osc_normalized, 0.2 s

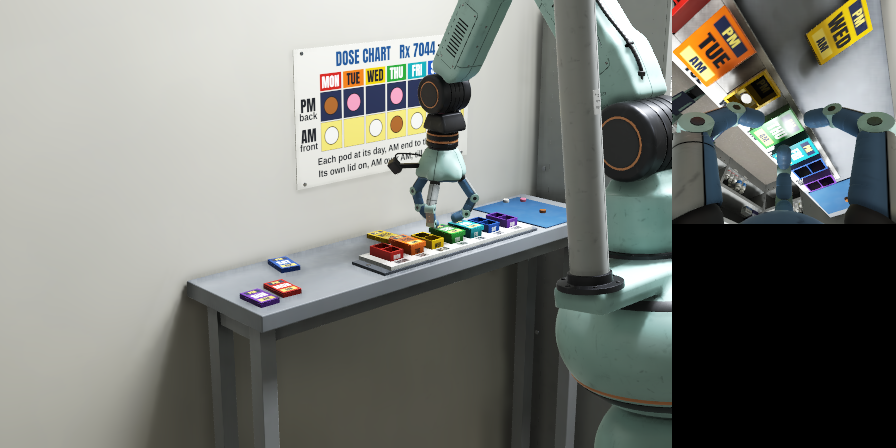R 427 -22 896, 5 -1 -100, 49 -87 4, 47, tips 0 -32 133, 27 16 132, -27 16 133. Base. Camera -861 1261 1416, 75 -60 -28, -63 -78 -2

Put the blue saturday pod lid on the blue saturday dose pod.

[0.048, 0.185, 0.018, -0.011, 0.005, 0.141, 0.33, 0.000, 0.000, 0.000, 0.000, 0.000, 0.000, 0.000, 0.000, 0.000, 0.000, 0.000, 0.000]
